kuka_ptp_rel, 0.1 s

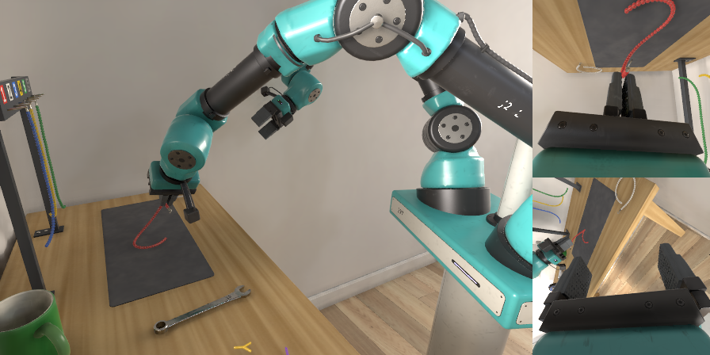R joints 22 14 120 102 16 83, 544 -356 203, 77 19 -60, -24 -79 -56, 94. L joints -19 57 76 14 21 -67, 781 -40 109, 40 -52 -76, 89 41 18, 4. Camera 602 651 397, -7 -94 -34, -100 7 -1

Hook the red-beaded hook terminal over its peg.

L: PTP_REL {A1 -0.20, A2 -1.31, A3 0.28, A4 -3.14, A5 0.58, A6 -0.76}
L: GRIP(0.3)
